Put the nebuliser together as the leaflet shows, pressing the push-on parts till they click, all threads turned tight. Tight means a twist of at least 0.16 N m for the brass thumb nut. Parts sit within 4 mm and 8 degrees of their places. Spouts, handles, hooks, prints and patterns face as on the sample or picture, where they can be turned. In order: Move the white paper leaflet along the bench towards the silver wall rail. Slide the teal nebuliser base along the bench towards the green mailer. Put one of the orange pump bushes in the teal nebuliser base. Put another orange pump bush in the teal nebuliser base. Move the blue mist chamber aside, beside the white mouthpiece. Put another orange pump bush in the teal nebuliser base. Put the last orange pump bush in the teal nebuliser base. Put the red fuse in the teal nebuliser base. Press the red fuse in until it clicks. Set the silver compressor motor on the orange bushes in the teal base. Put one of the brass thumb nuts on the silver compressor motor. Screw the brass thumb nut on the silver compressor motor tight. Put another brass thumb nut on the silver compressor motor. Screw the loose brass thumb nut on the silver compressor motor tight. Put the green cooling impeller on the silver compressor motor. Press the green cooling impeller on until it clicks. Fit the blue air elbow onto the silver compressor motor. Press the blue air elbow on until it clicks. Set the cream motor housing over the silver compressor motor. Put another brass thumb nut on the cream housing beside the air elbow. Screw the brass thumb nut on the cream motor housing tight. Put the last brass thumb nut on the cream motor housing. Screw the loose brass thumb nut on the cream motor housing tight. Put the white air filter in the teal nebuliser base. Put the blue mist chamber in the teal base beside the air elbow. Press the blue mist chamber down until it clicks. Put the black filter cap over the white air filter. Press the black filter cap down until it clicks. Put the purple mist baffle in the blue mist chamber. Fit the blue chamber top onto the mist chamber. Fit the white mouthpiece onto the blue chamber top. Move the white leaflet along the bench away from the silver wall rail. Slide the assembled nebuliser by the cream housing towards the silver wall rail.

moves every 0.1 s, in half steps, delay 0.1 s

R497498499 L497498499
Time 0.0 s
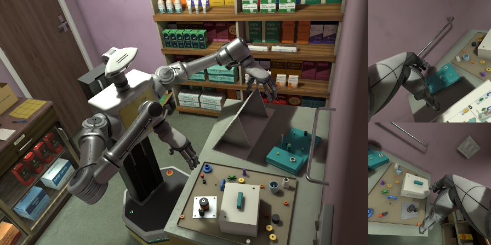C541 R463721450500600500577500436104t509490633i525612635m507613635r489613631e387690403 L550713523500600500423500563104t509510633i525388635m506387635r489387631e528707617

hold
Lr499511501
L497498502r499545493
Li501500500r500563468
Lr501554444
Lr502525450
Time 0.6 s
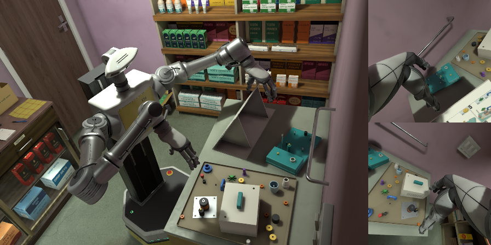C541 R463721450500600500577500436104t509490633i525612635m507613635r489613631e387690403 L550713523500600500423500563104t509510633i525388635m506387635r487432623e528707617

Lr501505472
hold
Lt500498501i500501500r500500497
L490494494501500502500t501494501i500504501m500504500
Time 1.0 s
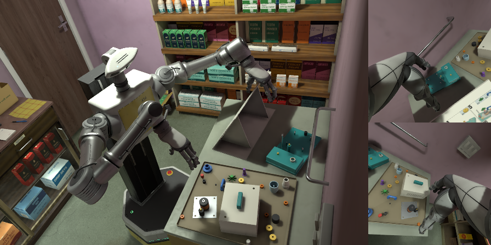C541 R463721450500600500577500436104t509490633i525612635m507613635r489613631e387690403 L550713523500600500423500563104t509510633i526388635m506387635r489457573e528707617

L477492488504502503500t501491501i500507501m500507500
L461488479506502506500t502490500i500510500m500510500
L448482472508504510500t501493500i500511500m500511500e510470460
L434480464511504512500i500509499m500511500e506440458
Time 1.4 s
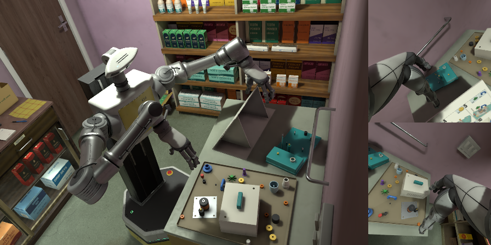C541 R463721450500600500577500436104t509490633i525612635m507613635r489613631e387690403 L546712521498600502423497564090t510502635i526396636m506394635r489457571e530706613

L423478456513504516500t501498499i500509500m500511500e506432449
L418478452513504516500t501494500i500510500m500511500e504432441
L418482452511506516500t501491500i500511500m500511500e501440440
R498500501 L426488457511506515500t502490500i500511500m500511500e498448444
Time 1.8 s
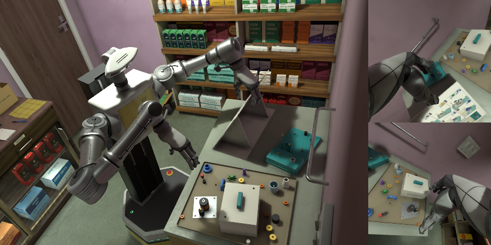C541 R463721450500600500577500436104t509490633i525612635m507613635r489613631e387690403 L531709513489599511426484565071t511496634i526408636m506408635r489457571e531693604

L435494465510504513500t502490500i500505500m500505500e494450453
L451500474508502510500t502490500i500505500m500505500e495464466
R497498502 L466508485504502507500t500501500i500501500m500501500
L482510492503502505500t500490499i499508499m500508499r500500498
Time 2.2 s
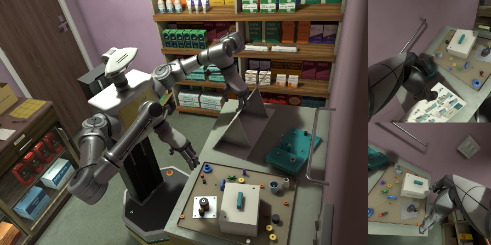C541 R463721449500600500577500436104t509490633i525612635m507613635r489613631e387690403 L518707505481596519430473566049t513484634i526418636m506418635r489457571e530683595

L492506498t500499500i500502500m500501500r501500500
Lt501495500m500501500
Lt500491498i500503499m500503499r500500501
Lt500498500i500499500m500499500
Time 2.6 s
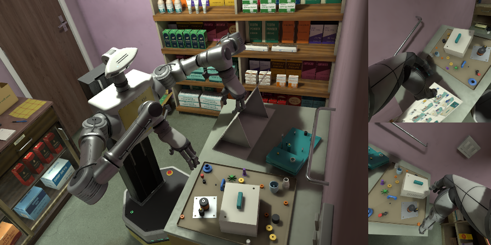C541 R463721450500600500577500436104t509490633i525612635m507613635r489613631e387690403 L516709504479595521431470566041t514480634i525422635m506421635r490457571e530683593

hold
hold
hold
L497496502
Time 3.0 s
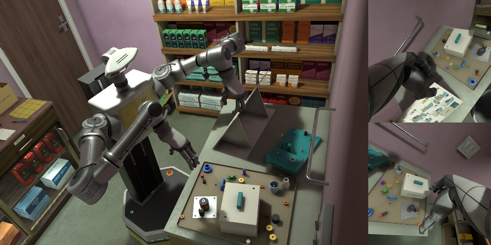C541 R463721450500600500577500436104t509490633i525612635m507613635r489613631e387690403 L516709504479595521431470566040t514477634i525421635m506421635r489457571e530683593

hold
hold
hold
R498496501
R498486501e502492499 L498488501e501490497
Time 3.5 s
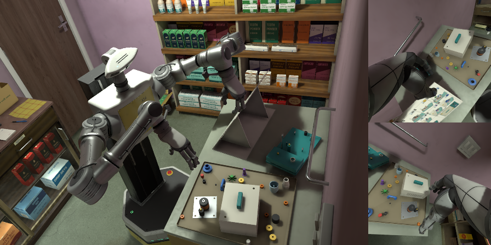C541 R463721450500600500577500436104t509490633i525612635m507613635r489613631e387690403 L516709504479595521431470566040t514477634i525421635m506421635r489457571e530683593

R498470501e502474499 L498470501e501472497
R497456502e500458500 L498454501e501458497
R497450502e500456500 L497450502e501456497
R498454501e502458499 L497452502e501458497
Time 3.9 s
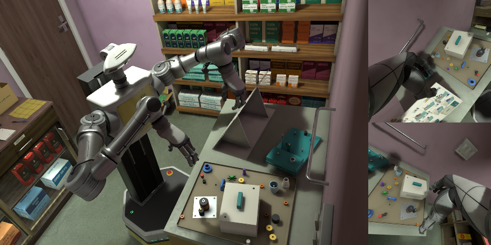C541 R463714450500600500577500436104t509490633i525612635m507613635r489613631e387685403 L516702504479595521431470566040t514477634i525421635m506421635r489457571e530677593

R498464501e502468499 L498464501e503466496
Re503484501 L498482501
R498496501 L498496501
hold
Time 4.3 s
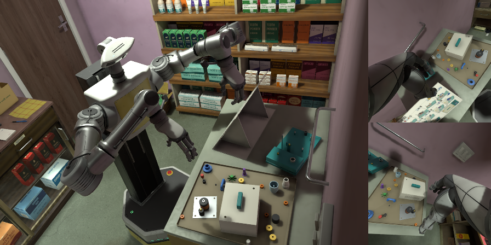C541 R463709450500600500577500436104t509490633i525612635m507613635r489613631e387678403 L515696504479596521431470566040t514477634i525421635m506421635r489457571e530670593

hold
hold
B500501501
B502509509
B504524523
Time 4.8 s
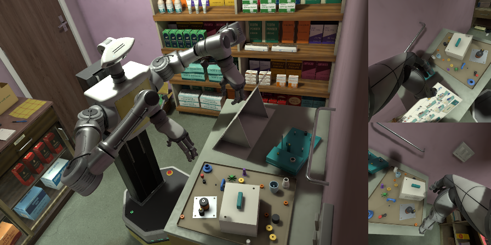C541 R463709450500600500577500437104t509490633i525612635m507613635r489613631e387678403 L516697504479595521431470566040t514477634i525421635m506421635r489457571e530670593

B506540538
B507550548
B508553552
B507550548
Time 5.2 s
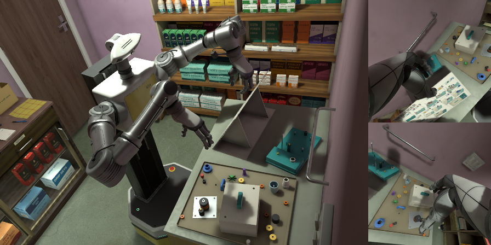C541 R483709466500600500583500444104t509490633i525612635m507613635r489613631e412678414 L530697526477595519425470559040t514477634i525421635m506421635r489457571e536670616

B506538536
B503521520
hold
hold
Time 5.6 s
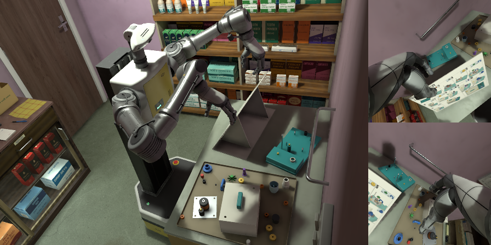C541 R504709491499600499588500453104t509490633i525612635m507613635r489613631e437678428 L545697555475596515419470551040t514477634i525421635m506421635r489457571e540670642

hold
hold
hold
hold
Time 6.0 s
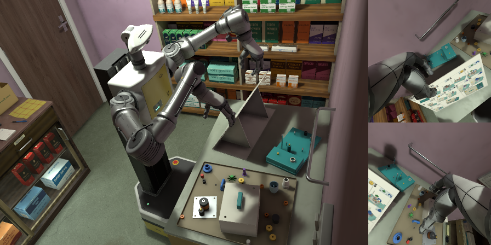C541 R502709488500600500588500453104t509490633i525612635m507613635r489613631e437678428 L543696552475595516419470551040t514477634i525421635m506421635r489457571e540670643

hold
hold
E498500
E485500
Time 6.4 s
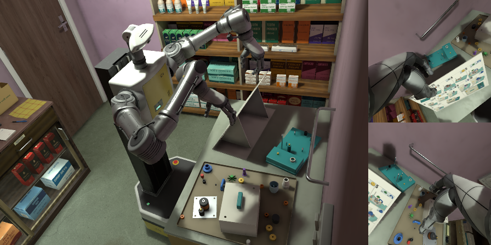C541 R503709489500600500588500453104t509490633i525612635m507613635r489613631e438678428 L544697553475595516419470551040t514477634i525421635m506421635r489457571e540670643

E469500
E461500
E470500
hold
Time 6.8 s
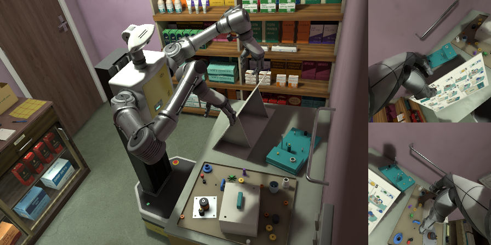C541 R503709489500600500588500453104t509490633i525612635m507613635r489613631e438678428 L544697553475595516419470551040t514477634i525421635m506421635r489457571e540670643

hold
hold
hold
hold
hold
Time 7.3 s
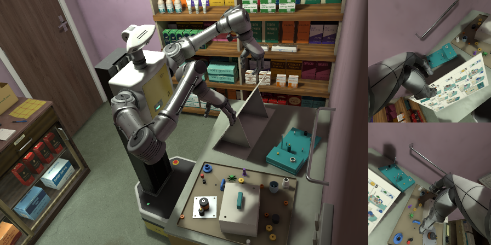C541 R503709489500600500588500453104t509490633i525612635m507613635r489613631e438678428 L544697553475595516419470551040t514477634i525421635m506421635r489457571e540670643

L503514496
L509532491
L515554486
L516568483
L513574485
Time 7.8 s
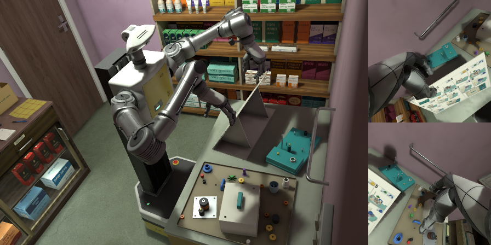C541 R503709489500600500588500453104t509490633i525612635m507613635r489613631e438678428 L545701552475595516419470551040t514477634i525421635m506421635r489457571e541674642

L508572489
L503558496499500498500
L499544498
L498522501
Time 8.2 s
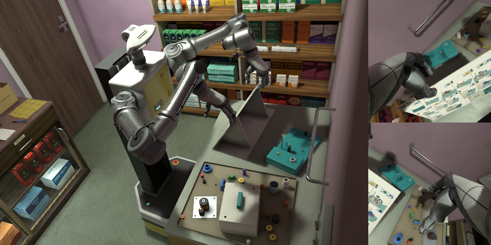C541 R503709489500600500588500453104t509490633i525612635m507613635r489613631e438678428 L548716549475595516419470551040t514477634i525421635m506421635r489457571e543682641

hold
hold
hold
L493506504t501497500i500503500m500503500
L490516507t501495500i500505500m500504500
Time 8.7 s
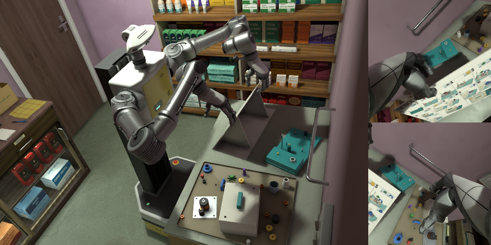C541 R503709489500600500588500453104t509490633i525612635m507613635r489613631e438678428 L548720549475596516419471551040t514477634i525421635m506421635r489457571e543683642

L488520508m500504500
L490520507t501496500i500504500m500504500
L492520506t500496500m500502500
L494520505t501486496i499507498m500507498r500500498
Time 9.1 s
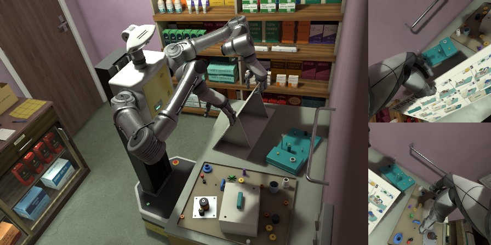C541 R503709489500600500588500453104t509490633i525612635m507613635r489613631e438678428 L547724550475596516419471551030t515473634i525426635m506425635r489457571e543685643

L495520504t500499500i500501500m500502500r500500501
L495520503t500492498i500504499m500504499r500500499
L496520502t499507502i501497501m500498501r500500501
L496520502
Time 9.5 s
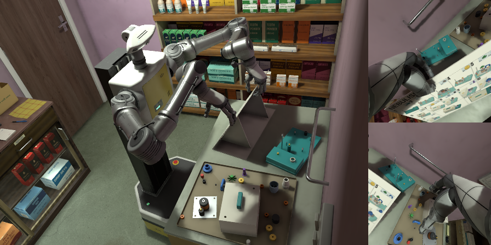C541 R503709489500600500588500453104t509490633i525612635m507613635r489613631e438678428 L546728551475596516419471551020t516466633i525430635m506429634r489457571e543688645

L496518502
L497516499
hold
L498502501
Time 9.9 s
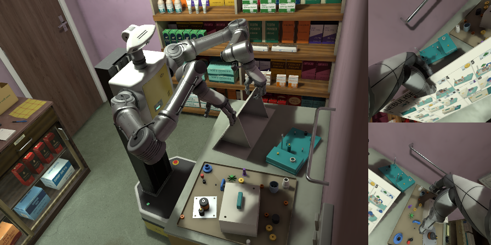C541 R503709489500600500588500453104t509490633i525612635m507613635r489613631e438678428 L546733551475596516419471551026t515471634i526428635m506428635r489457571e543690645

hold
Lt501496500i500503500m500503500
Lt501495500i500504500m500504500
Lt501495500i500505500m500504500
Lt501496500i500505500m500504500
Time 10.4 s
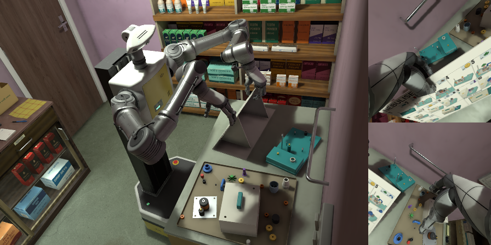C541 R503709489500600500588500453104t509490633i525612635m507613635r489613631e438678428 L546733551475596516419471551021t516468634i526430635m506430635r489457571e543690645

Lt501496500i500505500m500504500
Lt501496500i500505500m500504500
Lt501496500i500505500m500504500
Lt501496500i500505500m500504500
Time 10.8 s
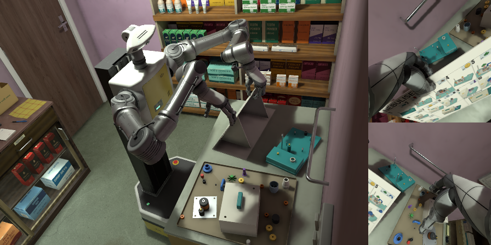C541 R503709489500600500588500453104t509490633i525612635m507613635r489613631e438678428 L546733551475596516419471551012t516464634i526436635m506435635r489457571e543690645

Lt500501500i500505500m500504500
Li500505500m500504500
Li500505500m500504500
Lm500504500
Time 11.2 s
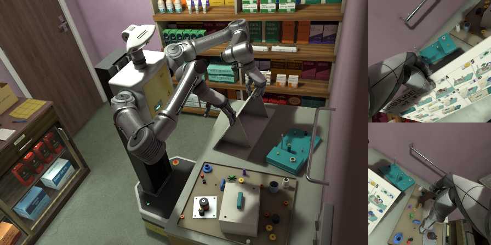C541 R503709489500600500588500453104t509490633i525612635m507613635r489613631e438678428 L546733551475596516419471551005t517461634i526441636m506439635r489457571e543690645

Lt500497499i499502499m500500499
Lt502485495i498507497m500505497r500500498
Lt503473489i496513494m499510494r500500497
Lt504467485i495517492m499514492r500500497
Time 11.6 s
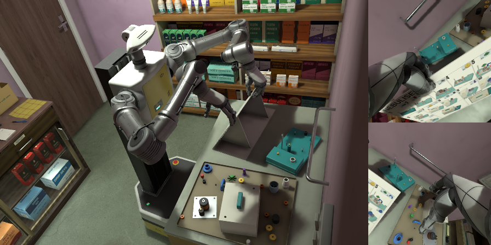C541 R503709489500600500588500453104t509490633i525612635m507613635r489613631e438678428 L546733551475596516419471551000t517461634i526445635m506443634r489457571e543690645

Lt503469486r500500497
Lt503470486i494517492r500500497
Lt503470486r500500497
Lt503470486i492517492r500499497
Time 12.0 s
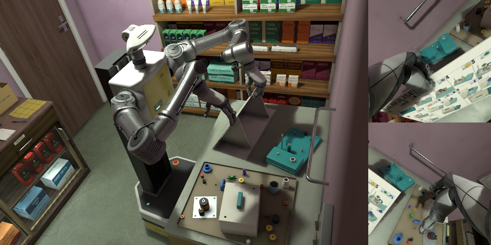C541 R503709489500600500588500453104t509490633i525612635m507613635r489613631e438678428 L546733551475596516419471551000t517458633i528445635m506444634r489457567e543690645

Lt503469485i491516492r500499497
L498500501t503469485r500499497
L498500501t503470485i495518491r500499497
Lt503470486
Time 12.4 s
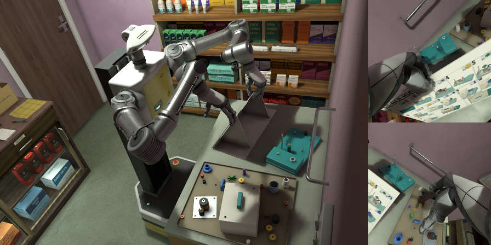C541 R503709489500600500588500453104t509490633i525612635m507613635r489613631e438678428 L546733551475596516419471551000t517458633i524445635m506444634r489456563e543690645

Lt503471486i497518491r500499498
Lt503470486r500498499
Lt503470485
Lt502470486
Lt502470486
L495496503t502470486
L487492506t502470486
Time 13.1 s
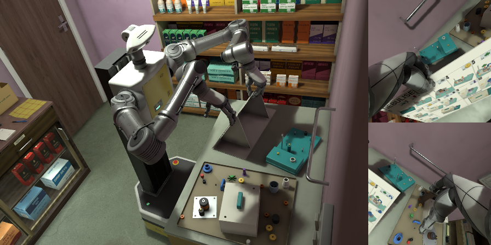C541 R503709489500600500588500453104t509490633i525612635m507613635r489613631e438678428 L546733551475596516419471551000t517458633i525445635m506444634r489453560e543690645

L479486512t502471486
L469478519t502471486
L459470525t502471486
L452466528t502471486
